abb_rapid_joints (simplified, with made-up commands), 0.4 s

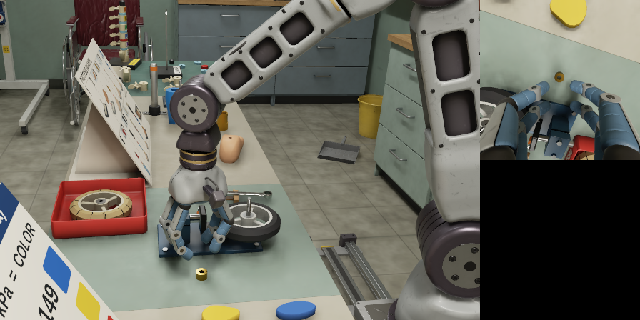R joints 20 10 121 0 48 -38, 719 -145 58, 0 0 -100, 95 30 0, 31, tips 18 -23 146, 18 23 147, -18 24 146, -18 -24 147. Torso joints 219. Camera 805 630 551, -18 -90 -39, -98 18 4
MoveAbsJ [20.1,10.5,121.2,0.3,48.3,-37.7], v10, fine, tool0;
g_MoveTo 30.9;
Set_thumb [18.2,-23.4,146.4];
Set_index [18.4,23.5,146.8];
Set_middle [-18.4,24.2,146.3];
Set_ring [-18.4,-23.5,146.9];
Set_torso [219.1];

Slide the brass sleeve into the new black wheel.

MoveAbsJ [20.1,11.3,121.9,0.3,46.6,-37.7], v30, fine, tool0;
g_MoveTo 31.5;
Set_index [18.4,23.8,146.9];
Set_middle [-18.4,23.9,146.6];
Set_ring [-18.4,-23.9,147.0];
